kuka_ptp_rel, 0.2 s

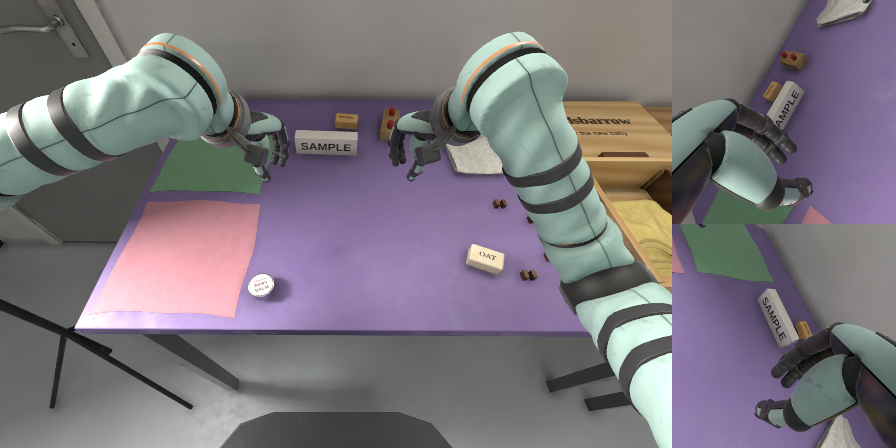R joints 55 30 -18 116 90 -132 75, 508 -107 182, 0 0 -100, 90 43 0, 24, tips 13 21 105, 18 58 105, 4 58 106. L joints 74 55 -49 117 89 -96 79, 505 99 182, 0 0 -100, -91 41 0, 25, tips 13 -20 104, 18 -58 106, 3 -58 105. Torso joints 222. Base. Head 0 45. Camera 151 2 516, 59 0 -81, 0 -100 0

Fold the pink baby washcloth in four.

R: PTP_REL {A1 0.00, A2 0.11, A3 -0.04, A4 0.26, A5 0.17, A6 -0.12, A7 0.28}
L: PTP_REL {A1 0.04, A2 0.10, A3 0.01, A4 0.26, A5 0.04, A6 -0.09, A7 0.22}
L: GRIP(24.9)
SET_base({forward 2.2, left 57.4, turn_left 0.08})
